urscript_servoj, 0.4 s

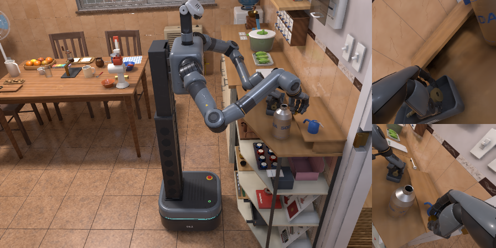R joints 24 58 -1 108 76 -84 -13, 577 -320 247, 0 0 -100, 76 65 0, 13, tips 17 34 122, 25 62 124, 6 64 124, -14 59 121. L joints 55 47 -84 109 17 -70 83, 564 63 46, 8 12 -99, -99 13 -7, 19, tips 16 -22 123, 26 -70 125, 6 -45 63, -14 -43 56. Torso joints 748. Base. Camera 183 -1582 1036, -9 82 -56, 100 7 -6
servoj([0.4219, 1.0058, -0.0197, 1.8873, 1.3331, -1.4679, -0.2182]) # right
rq_move(221) # right
set_thumb([0.017, 0.034, 0.122]) # right
set_index([0.025, 0.062, 0.124]) # right
set_middle([0.006, 0.064, 0.124]) # right
set_ring([-0.014, 0.059, 0.121]) # right
servoj([0.9548, 0.8228, -1.4601, 1.9103, 0.3014, -1.2178, 1.4452]) # left
rq_move(205) # left
set_thumb([0.016, -0.022, 0.123]) # left
set_index([0.026, -0.070, 0.125]) # left
set_middle([0.006, -0.045, 0.063]) # left
set_ring([-0.014, -0.043, 0.056]) # left
set_torso([0.748])
set_base([0.000, 0.000, 0.0000])

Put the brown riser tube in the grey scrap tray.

servoj([0.4206, 1.0056, -0.0193, 1.8881, 1.3327, -1.4672, -0.2184]) # right
rq_move(255) # right
set_thumb([0.021, 0.057, 0.113]) # right
set_index([0.024, 0.045, 0.117]) # right
set_middle([0.006, 0.053, 0.119]) # right
servoj([0.9656, 0.8342, -1.4555, 1.9288, 0.3152, -1.2275, 1.4425]) # left
rq_move(202) # left
set_thumb([0.016, -0.020, 0.123]) # left
set_index([0.026, -0.072, 0.125]) # left
set_middle([0.006, -0.044, 0.066]) # left
set_ring([-0.014, -0.042, 0.058]) # left
set_base([0.000, 0.000, -0.0001])
